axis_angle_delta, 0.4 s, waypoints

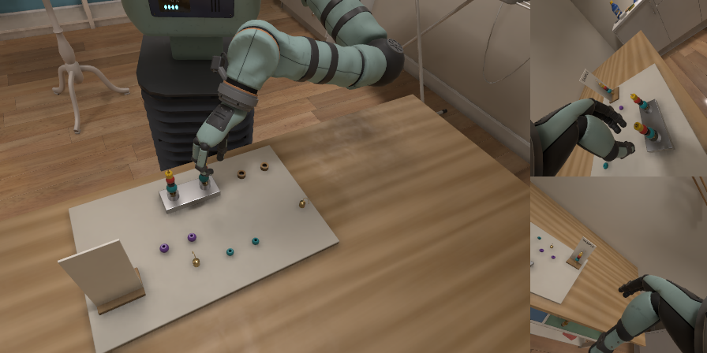R 435 -319 1134, 0 0 -100, 100 0 0, 81, tips 13 -10 103, 18 89 104, 3 90 105. L 484 27 958, -1 0 -100, -75 66 0, 24, tips 12 -21 105, 20 -57 105, 5 -57 105. Camera 895 31 1401, -63 14 -76, 13 99 8

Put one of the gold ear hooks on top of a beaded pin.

right position: 0.0 0.1 0.0; rotation: -0.96 0.02 -0.29 0.2
left position: 4.3 13.0 -3.3; rotation: -0.01 -0.02 -1.00 23.4; gripper: 2.4; thumb: 0.0 0.0 0.0; index: 0.0 0.0 0.0; middle: 0.0 0.0 0.0
